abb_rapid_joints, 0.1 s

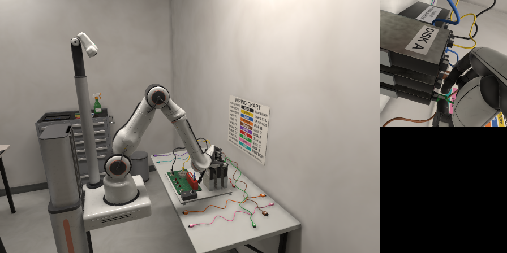R joints 4 27 128 -34 -70 -33, 690 115 179, 93 4 -37, -1 100 9, 4, tips 23 49 155, 26 83 158, 9 64 89, -15 61 79, -32 60 72. Torso joints 535. Base. Camera 27 -1048 814, 33 90 -29, 94 -35 -1
MoveAbsJ [4.5,26.7,128.5,-33.9,-69.9,-32.6], vmax, fine, tool0;
g_MoveTo 3.5;
Set_thumb [23.4,48.7,154.7];
Set_index [26.3,83.0,158.0];
Set_middle [9.4,63.9,89.2];
Set_ring [-14.9,61.4,78.9];
Set_little [-31.7,60.0,72.0];
Set_torso [535.0];
Set_base [0.0,0.0,0.0];

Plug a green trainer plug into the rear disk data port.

MoveAbsJ [4.5,22.7,128.9,-40.4,-63.8,-26.6], vmax, fine, tool0;
g_MoveTo 8.8;
Set_thumb [23.5,44.8,154.7];
Set_index [25.8,88.8,157.5];
Set_middle [9.4,61.8,98.8];
Set_ring [-14.4,59.3,84.1];
Set_little [-30.7,57.4,77.7];
Set_base [-0.1,-0.1,0.0];
